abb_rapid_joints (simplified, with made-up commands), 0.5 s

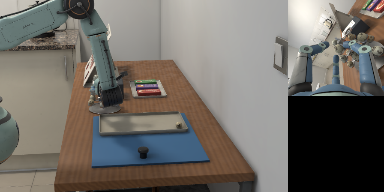R joints 24 55 109 88 91 7, 476 47 145, 37 93 -3, 3 -5 -100, 42, tips 0 -29 147, 26 15 147, -25 15 146. Torso joints 290. Base. Camera -391 -1524 637, 54 79 -30, 82 -57 -1
MoveAbsJ [23.7,54.7,108.8,88.5,91.3,7.3], v10, fine, tool0;
g_MoveTo 42.4;
Set_thumb [0.0,-28.8,146.8];
Set_index [25.5,14.7,146.9];
Set_middle [-25.3,14.8,146.3];
Set_torso [290.5];
Set_base [0.0,0.0,0.0];

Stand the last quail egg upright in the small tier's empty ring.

MoveAbsJ [14.4,50.9,137.7,126.5,96.8,-10.8], v400, fine, tool0;
g_MoveTo 42.6;
Set_thumb [0.0,-28.2,146.6];
Set_index [24.8,14.1,146.0];
Set_middle [-24.9,14.1,146.3];
Set_base [0.1,0.0,0.0];
